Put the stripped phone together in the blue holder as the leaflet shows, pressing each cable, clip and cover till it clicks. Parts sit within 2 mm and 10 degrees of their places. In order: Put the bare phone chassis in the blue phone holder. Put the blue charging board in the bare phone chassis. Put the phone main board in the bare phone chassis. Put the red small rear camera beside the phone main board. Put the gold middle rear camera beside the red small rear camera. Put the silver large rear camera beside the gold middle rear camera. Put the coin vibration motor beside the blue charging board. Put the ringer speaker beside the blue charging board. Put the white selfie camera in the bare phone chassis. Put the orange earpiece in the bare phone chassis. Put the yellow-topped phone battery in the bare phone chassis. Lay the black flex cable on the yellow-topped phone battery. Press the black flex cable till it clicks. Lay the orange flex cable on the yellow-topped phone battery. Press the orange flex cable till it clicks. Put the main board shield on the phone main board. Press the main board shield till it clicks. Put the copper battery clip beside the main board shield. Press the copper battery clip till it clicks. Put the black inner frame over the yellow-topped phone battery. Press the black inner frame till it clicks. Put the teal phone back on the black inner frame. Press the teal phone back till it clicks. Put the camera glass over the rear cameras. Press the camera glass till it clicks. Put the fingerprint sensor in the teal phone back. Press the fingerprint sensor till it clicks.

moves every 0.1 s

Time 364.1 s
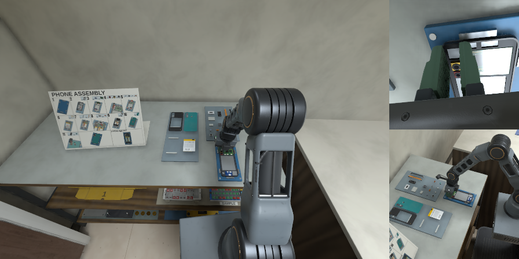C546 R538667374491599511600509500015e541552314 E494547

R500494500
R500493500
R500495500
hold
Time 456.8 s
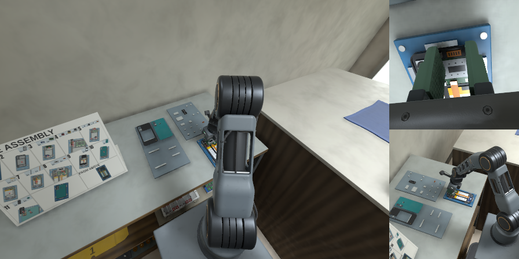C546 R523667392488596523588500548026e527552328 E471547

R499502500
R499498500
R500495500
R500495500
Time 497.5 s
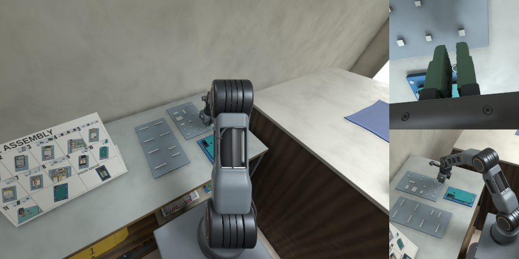C546 R521658409490598518588500548010e525557332 E471547

R506498450
R506505455
R505510464499499500500
R503515476
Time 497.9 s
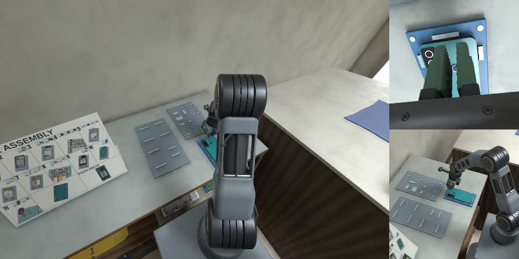C546 R523659390490598518588500548010e526549322 E471547

R501516486
R500513494
R500508498
R500504500
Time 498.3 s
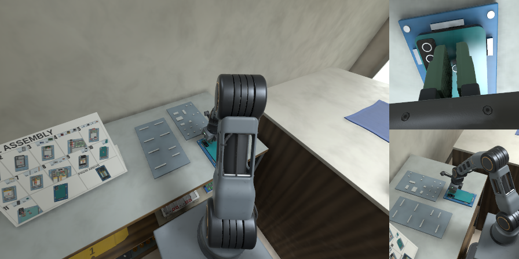C546 R523665386490598518587501549010e526550323 E471547

hold
hold
hold
R500501501
R500503501
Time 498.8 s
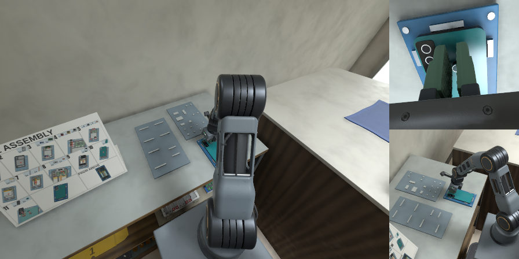C546 R523665386490598517587501549010e526550324 E471547

R500503500
R500503500500500500504
hold
hold
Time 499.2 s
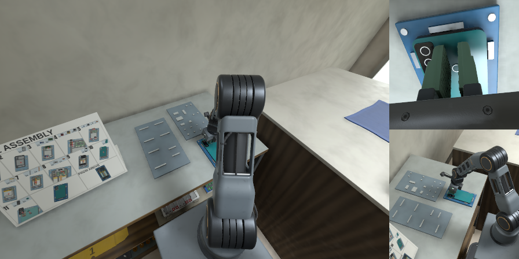C546 R523666386490598517587501549014e526551324 E471547

hold
R500500500
R500497500
R500495500
R500495501
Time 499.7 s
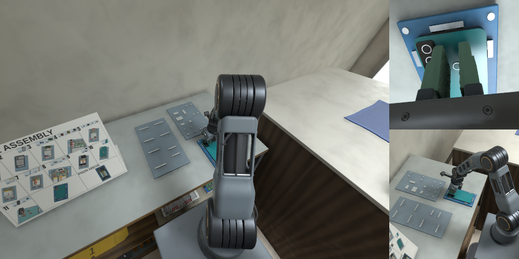C546 R523665386490598517587501549014e526550324 E471547

R499498502500501500486
hold
hold
hold
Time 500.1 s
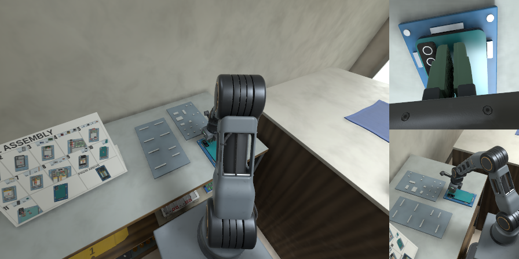C546 R523665387490598517588501548000e526550324 E471547

hold
hold
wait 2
R500504500
R500508501
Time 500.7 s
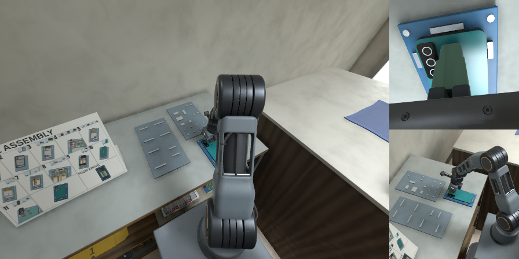C546 R523666387490598517588501548000e526550324 E471547

R500513501
R500517501
R500518502
R500516502
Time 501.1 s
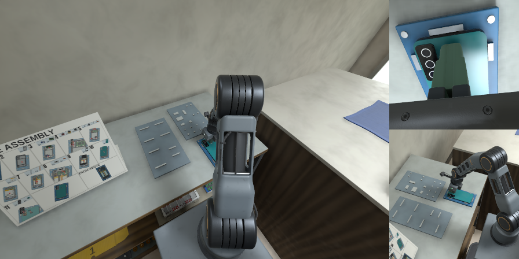C546 R523666388490598517588500548000e526551326 E471547

R500509501
R500501500
R500497500
R500495500
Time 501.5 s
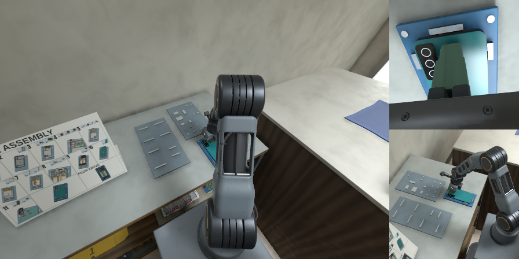C546 R523665387490598517588501548000e526551324 E471547

R500495500
hold
hold
hold
R500494500500500500540
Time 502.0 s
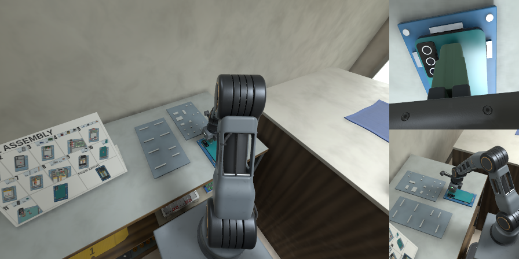C546 R523665387490598517588501548000e526550324 E471547

R501487499500500500540
R502476496500500500540
R504468493500500500540
R504465492500500500540
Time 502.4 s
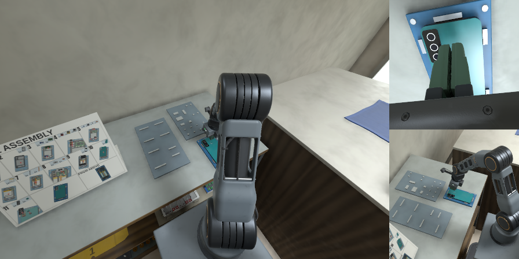C546 R524656385490598518588501548006e526546317 E471547

R504469493500500500540
R503475495500500500540
R503481496500500500540
R502487497500500500540
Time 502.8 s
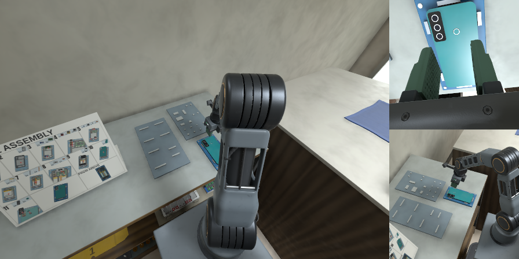C546 R525644383490598518588501548042e526542308 E471547

R501492498500500500540
R500497499499500500540
R500499500500500500534
hold
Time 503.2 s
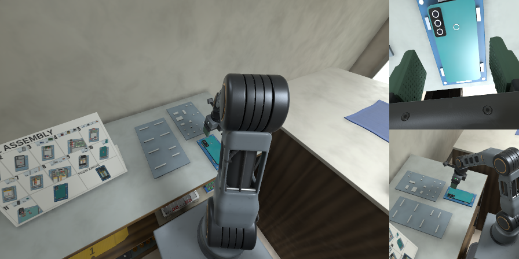C546 R526642383490598518588501548078e526541307 E471547

hold
hold
hold
hold
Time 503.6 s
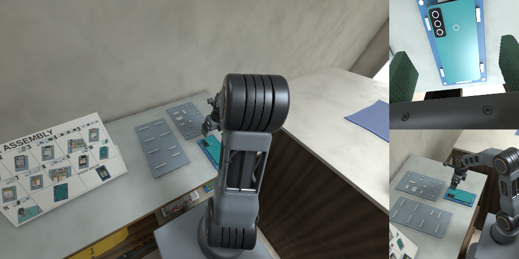C546 R526642383490598518588501548094e526541306 E471547

hold
hold
hold
hold
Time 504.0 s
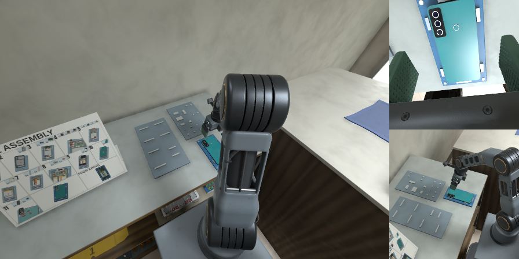C546 R526642383490598518588501548094e526541306 E471547

hold
hold
hold
hold
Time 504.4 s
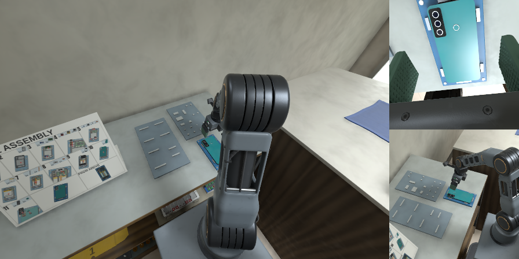C546 R526642383490598518588501548094e526541306 E471547

done
